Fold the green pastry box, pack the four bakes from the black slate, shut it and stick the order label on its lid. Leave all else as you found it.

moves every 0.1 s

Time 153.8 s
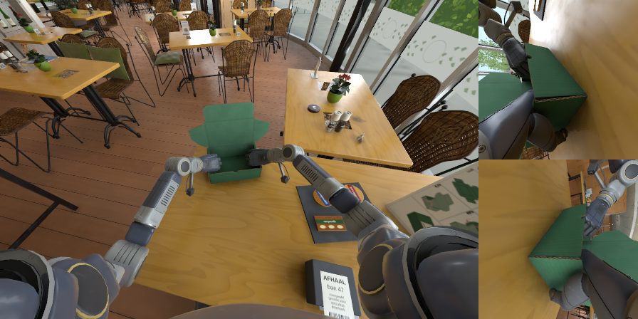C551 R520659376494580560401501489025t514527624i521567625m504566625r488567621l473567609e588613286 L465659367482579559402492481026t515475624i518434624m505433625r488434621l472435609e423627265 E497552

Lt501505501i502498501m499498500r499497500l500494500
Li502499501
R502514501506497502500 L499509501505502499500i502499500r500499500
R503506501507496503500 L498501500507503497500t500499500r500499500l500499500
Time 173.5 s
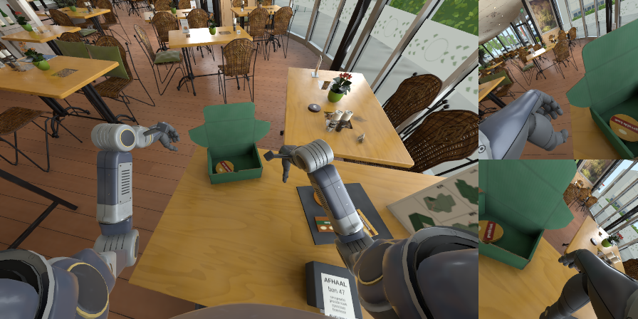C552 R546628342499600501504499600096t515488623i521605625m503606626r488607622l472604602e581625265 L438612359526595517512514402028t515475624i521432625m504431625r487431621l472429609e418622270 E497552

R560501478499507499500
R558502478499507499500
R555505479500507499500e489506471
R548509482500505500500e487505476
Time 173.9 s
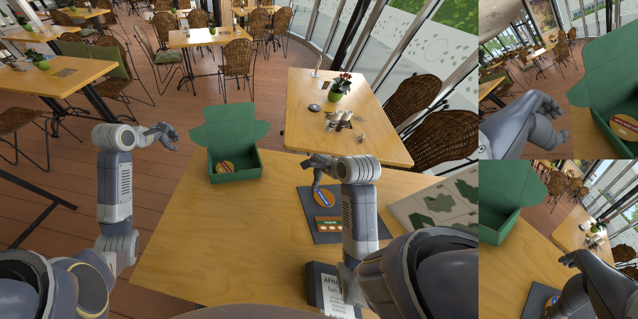C552 R572629332500600500515500599096t515488623i521605625m503606626r488607622l472604602e576630249 L438612359526595517512514402028t515475624i521432625m504431625r487431621l472429609e418622270 E497552

R540514485
R533522488
R527527490500501499500
R519525492e468505497
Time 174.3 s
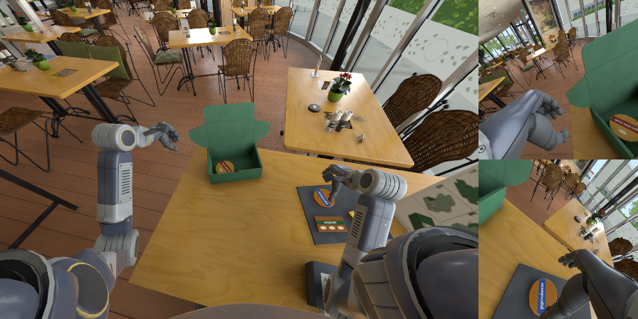C552 R588638327500600500517500599096t515488623i521605625m503606626r488607622l472604602e565632243 L438612359526595517512514402028t515475624i521432625m504431625r487431621l472429609e418622270 E497552

R499499499500500500500
L497499499
hold
hold
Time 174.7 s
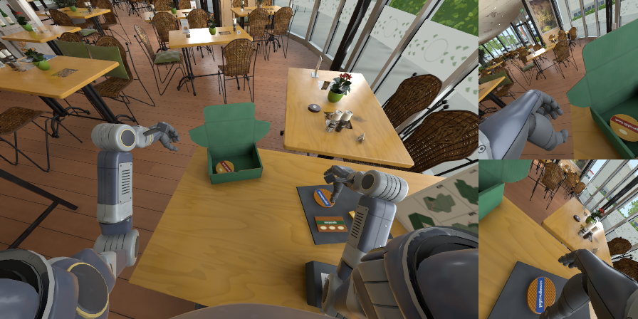C552 R588637327501600500517499599096t515488623i521605625m503606626r488607622l472604602e566632243 L438612359526595517512514402028t515475624i521432625m504431625r487431621l472429609e418622270 E497552

L501499499
R500500499
hold
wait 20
R501501499 L501497499
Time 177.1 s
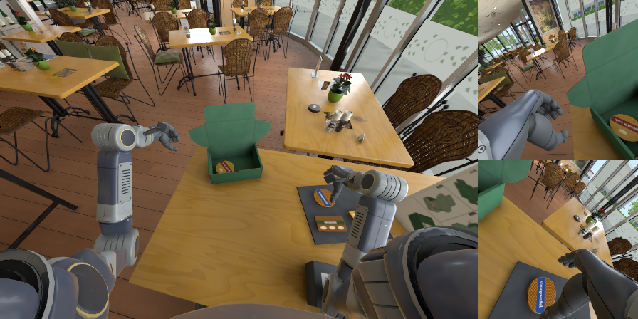C552 R588637327501600500517500599096t515488623i521605625m503606626r488607622l472604602e566632243 L438612359526595517512514402028t515475624i521432625m504431625r487431621l472429609e418622270 E497552

Re491495499 L501493499e500493500
Re484490498 L501488499e501488499
Re481487498 L500485499e501485499
Re480486499 L499485499e501484499
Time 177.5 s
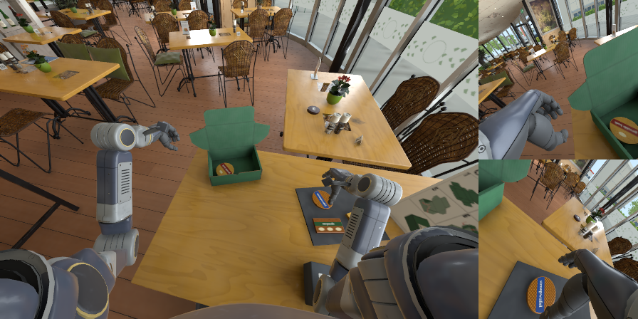C552 R588643327500600500517500599096t515488623i521605625m503606626r488607622l472604602e560634242 L438612359526595517512514402028t515475624i521432625m504431625r487431621l472429609e418623270 E497552

Re481486500 L500486499e500485499
R500500499e485489500 L500489499e500488499
Re492493500 L500493499e500493500
hold
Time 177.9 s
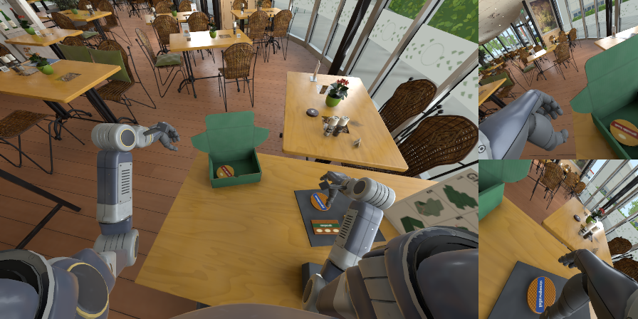C552 R588647327500600500517500599096t515488623i521605625m503606626r488607622l472604602e554634242 L438612359526595517512514402028t515475624i521432625m504431625r487431621l472429609e418622270 E497552

hold
hold
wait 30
R501509498500501500500
R503519497
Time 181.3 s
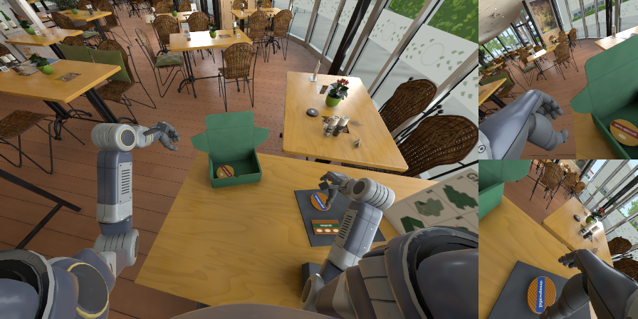C552 R588648327500600500517500598096t515488623i521605625m503606626r488607622l472604602e552634242 L438612359526595517512514402028t515475624i521432625m504431625r487431621l472429609e418622270 E497552

R504527496500502500500
R505531496e477498499
R504528497500501500500e485498498
R502523498500501500500e490498498
